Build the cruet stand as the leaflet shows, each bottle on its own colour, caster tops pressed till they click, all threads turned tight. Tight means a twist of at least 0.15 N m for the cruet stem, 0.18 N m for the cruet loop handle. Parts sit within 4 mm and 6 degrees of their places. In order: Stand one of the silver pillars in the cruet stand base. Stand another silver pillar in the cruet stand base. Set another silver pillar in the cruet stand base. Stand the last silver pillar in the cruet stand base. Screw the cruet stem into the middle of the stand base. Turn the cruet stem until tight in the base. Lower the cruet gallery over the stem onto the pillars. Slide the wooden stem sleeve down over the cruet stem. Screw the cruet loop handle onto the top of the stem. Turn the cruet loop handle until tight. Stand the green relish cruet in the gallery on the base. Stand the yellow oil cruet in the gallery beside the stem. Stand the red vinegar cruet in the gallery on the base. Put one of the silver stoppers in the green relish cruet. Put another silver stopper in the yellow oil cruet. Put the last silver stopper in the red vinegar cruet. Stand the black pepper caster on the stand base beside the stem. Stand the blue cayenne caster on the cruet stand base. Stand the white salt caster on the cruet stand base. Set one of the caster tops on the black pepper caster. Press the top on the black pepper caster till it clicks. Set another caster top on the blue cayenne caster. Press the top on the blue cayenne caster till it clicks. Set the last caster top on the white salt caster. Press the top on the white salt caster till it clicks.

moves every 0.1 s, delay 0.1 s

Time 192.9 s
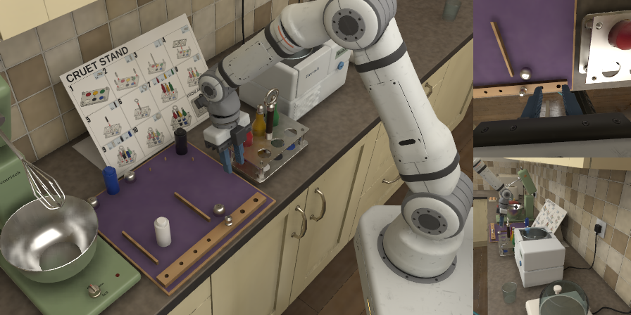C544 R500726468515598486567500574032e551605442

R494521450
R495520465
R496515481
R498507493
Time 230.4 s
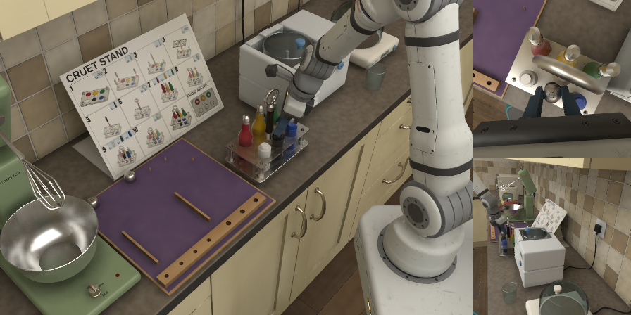C544 R529723506467594507522500598029e578597450

R500512500500500501500
R500513500
R500509500
R500505499
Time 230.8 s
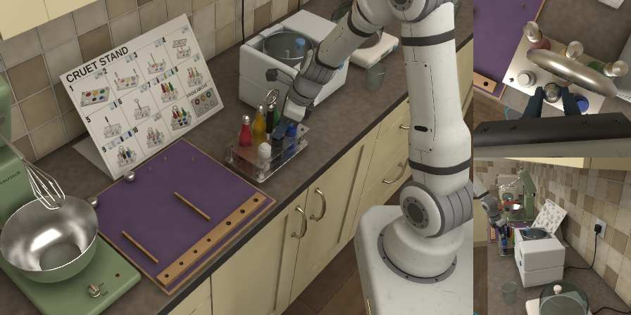C544 R528727507466594507522500598029e577598453

hold
hold
R500500500500500500510
hold
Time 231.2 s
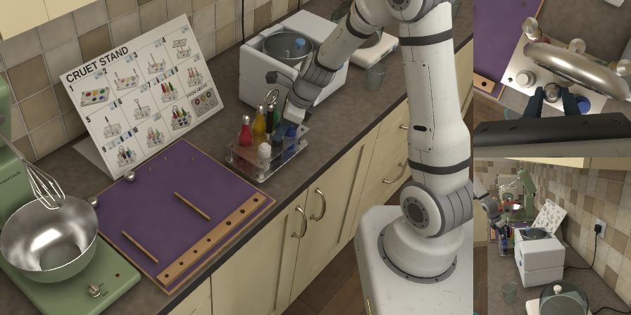C544 R529728506466594508522500598029e576598454

hold
hold
R500499500
R500493500
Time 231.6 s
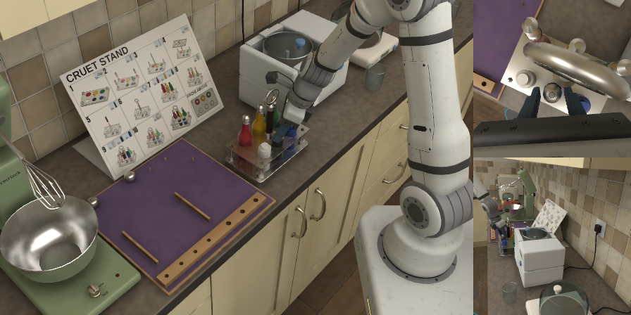C544 R529728506466594508522500598039e576598454

R500487500
R498484500
R496486501
R496492501
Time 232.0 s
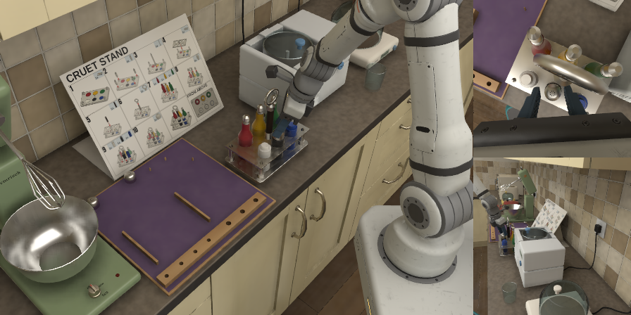C544 R528723506466594508522500598039e578597451

hold
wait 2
R501500500500500500470
hold
hold
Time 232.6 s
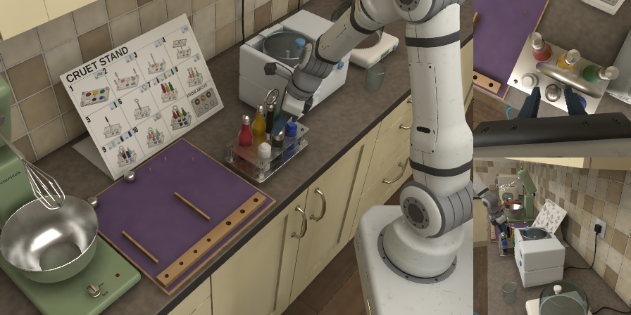C544 R527722506466594508522500598039e578596450

hold
hold
hold
hold
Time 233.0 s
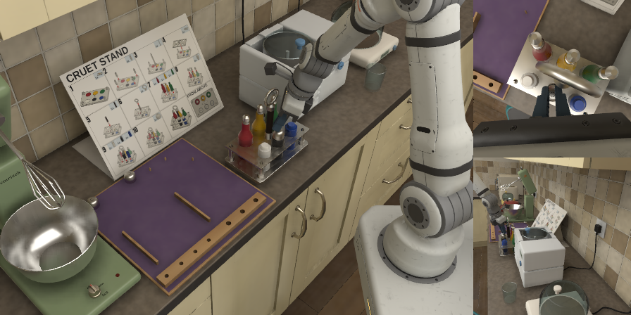C544 R527722506466594508522500598009e578596450

hold
R500501500
R500504500
R500507500
R500508500
R500510500
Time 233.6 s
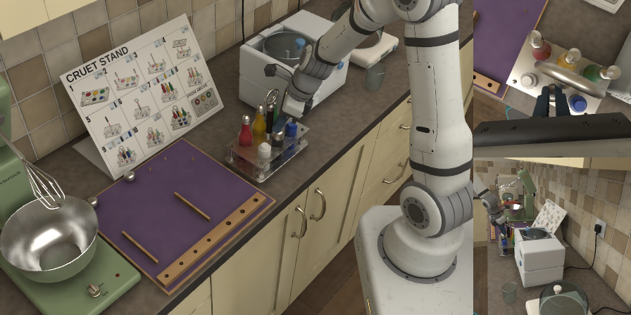C544 R527723506466594508522500598009e578597450

R499512500
R499513500
hold
R499510500
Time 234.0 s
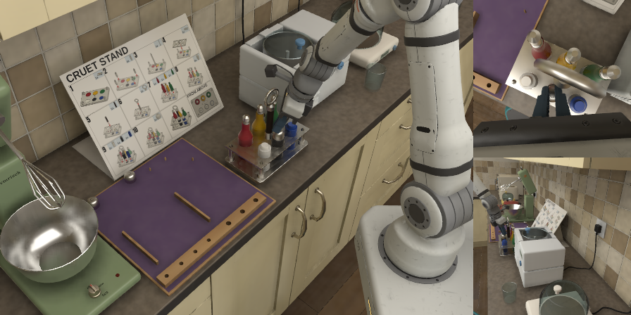C544 R528724507465593508522499598009e578597451

R499506500
R499501500
R500496500
R500493500
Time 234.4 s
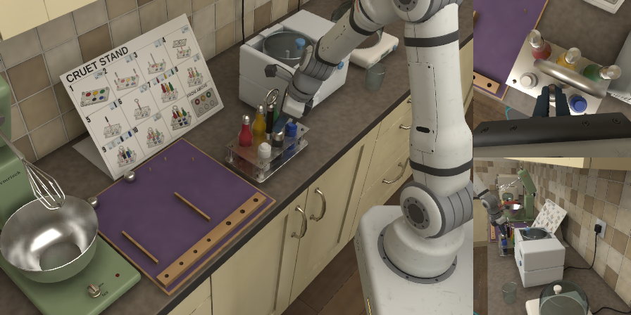C544 R528724507466594508522500598009e578597451

hold
hold
hold
R502487498500500500534
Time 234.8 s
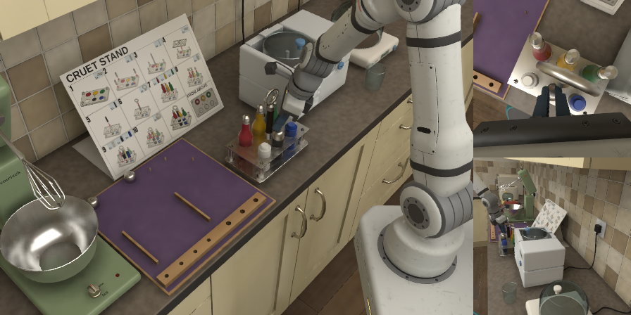C544 R528722506466594508522500598009e579596449

R504475493
R499474479500502499500
R490485466500504498500
R477500461500505498500
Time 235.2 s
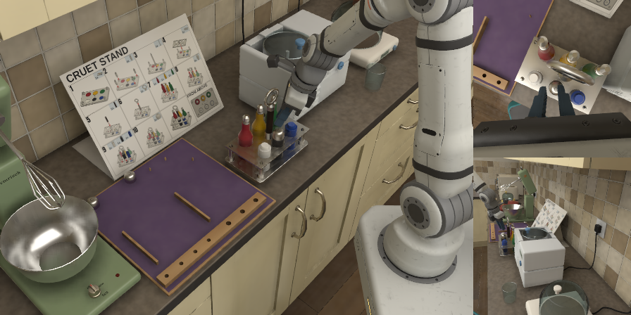C544 R528714503466594508523500597022e582593442

R466511464499505498500
R453517475499506498500
R442518486499506497500
R435518494499506497500
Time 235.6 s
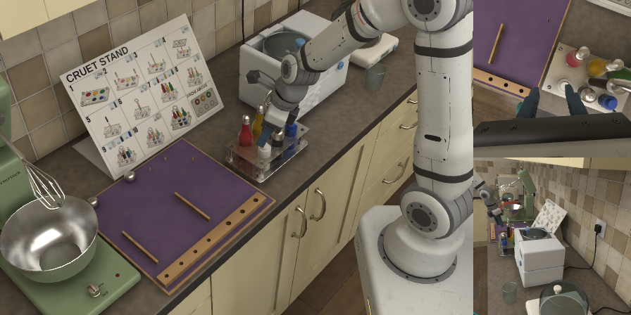C544 R515717488470595510530500595043e577593437

R433517497499507498500
R433516500499507498500
R432515501499507498500
R432516502499507498500
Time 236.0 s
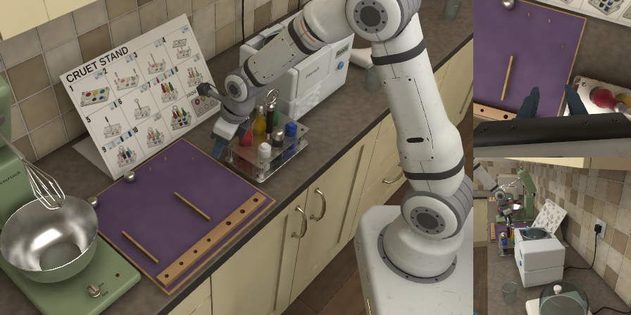C544 R487724486475596511539499592043e557602443

R432516503499506499500
R432516502499506499500
R433516501499506499500
R434516499499505499500
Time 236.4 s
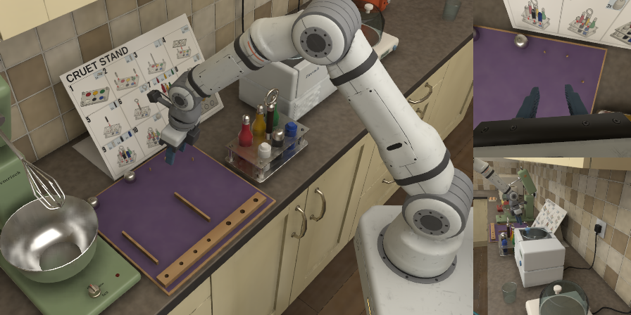C544 R459731486479597512547499588043e537616446

R439516498499504499500
R455517497499503499500
R472516498
R488510499500501501500
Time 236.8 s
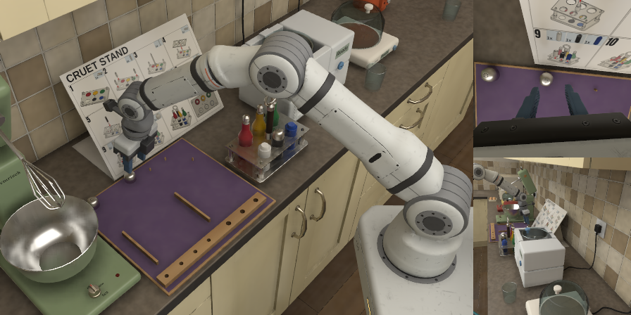C544 R435738484483598511552499585043e520635446

hold
R500500501
hold
R500501501
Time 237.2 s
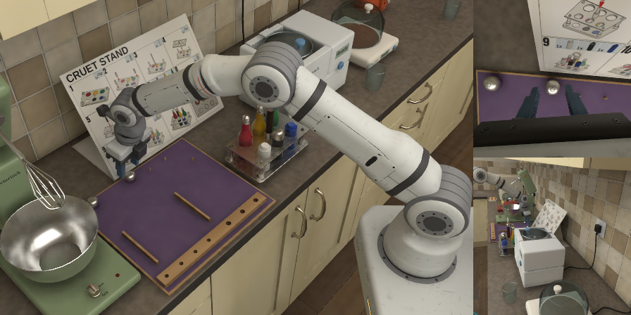C544 R432741484482598512553500585043e518638447

R501506500499500500500
R501511500
R500515501
R500515500
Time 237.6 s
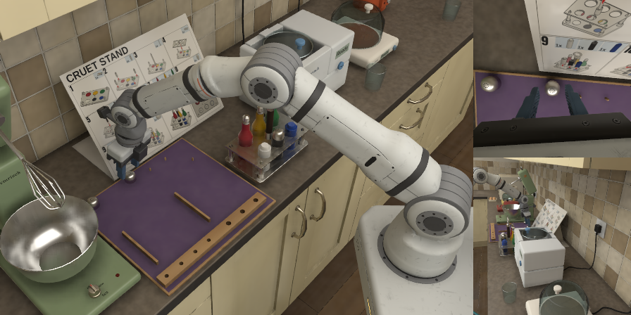C544 R432743484482598511553500585043e517640447

R500514500
R500511500
hold
hold
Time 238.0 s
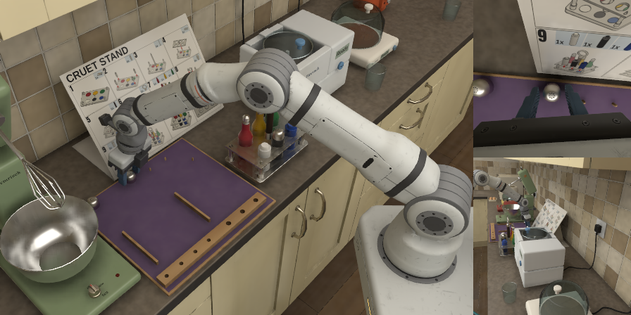C544 R431749484482598511553500585043e516643448

hold
hold
R500500500500500500476
hold
hold
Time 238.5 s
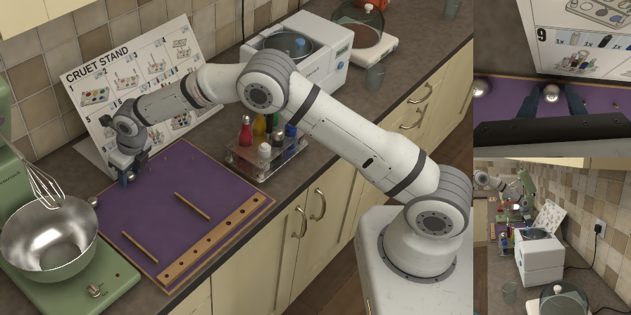C544 R431749484482598511553500585039e516643448

hold
hold
hold
R501498500
R505491501
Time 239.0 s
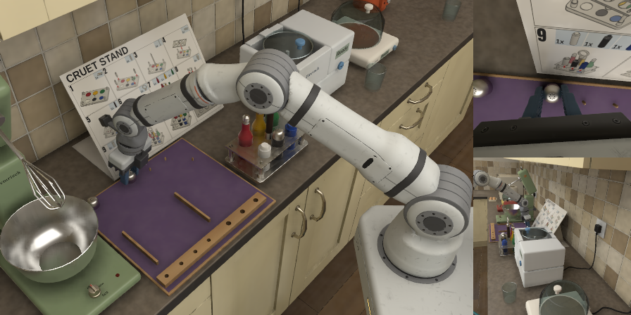C544 R431749484482598511553500585030e516643448

R512483502
R528477505
R544476508
R555476509
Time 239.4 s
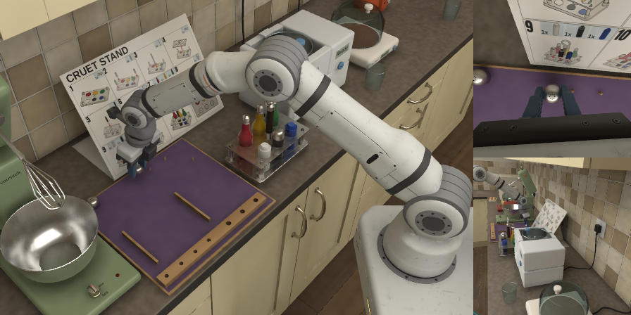C544 R439742486482598511553500585030e520636448

R560477508
R562478506
R563478505
R563479505
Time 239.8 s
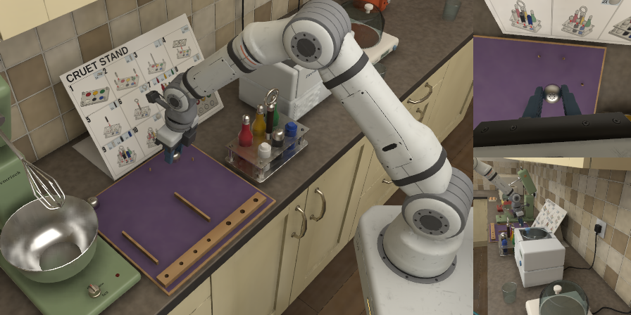C544 R464733489482598511553500585030e536618448

R563479504
R563479504
R563478504
R563478505
